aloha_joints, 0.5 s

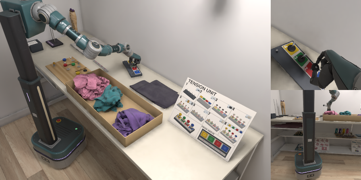R joints 9 53 -17 69 37 -41 33, 511 -530 855, -1 0 -100, 88 -48 -1, 15, tips 17 26 107, 18 67 107, 6 45 63, -10 43 56, -22 42 51. Torso joints 855. Base. Camera -911 -1323 1827, 70 39 -60, 48 -87 0
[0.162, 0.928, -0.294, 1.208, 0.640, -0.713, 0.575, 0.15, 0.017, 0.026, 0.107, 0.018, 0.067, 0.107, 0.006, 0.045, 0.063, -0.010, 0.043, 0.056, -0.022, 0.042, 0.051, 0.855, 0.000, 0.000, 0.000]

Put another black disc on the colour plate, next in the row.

[0.171, 0.916, -0.300, 1.183, 0.638, -0.698, 0.564, 0.00, 0.018, 0.036, 0.103, 0.018, 0.059, 0.104, 0.006, 0.045, 0.063, -0.010, 0.043, 0.056, -0.022, 0.042, 0.051, 0.855, 0.000, 0.000, 0.000]
